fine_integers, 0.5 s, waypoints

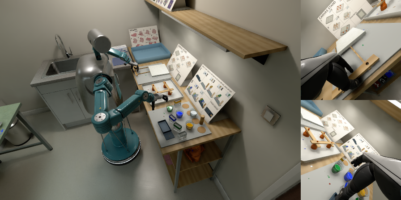R 403 -345 1072, 19 7 -98, 92 33 21, 96, tips 15 -12 123, 21 106 124, 4 106 125. L 360 426 927, 0 0 -100, -100 1 0, 15, tips 16 -26 124, 15 -68 125, 7 -43 74. Base. Camera 169 -1118 1832, 16 73 -66, 96 -27 -6
40265,-34460,107189,17332,24630,2570,9600,1504,-1202,12308,2121,10563,12425,405,10632,12533,36012,42621,92712,22135,-22279,0,1489,1564,-2586,12432,1509,-6810,12538,657,-4340,7378,0,0,0

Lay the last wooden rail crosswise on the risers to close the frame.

40327,-34384,107207,17332,24630,2571,9600,1500,-1198,12309,2123,10560,12426,403,10630,12534,36021,42621,92730,22239,-22194,14,0,1582,-3343,12349,1607,-5848,12466,653,-4354,7395,-40,49,3
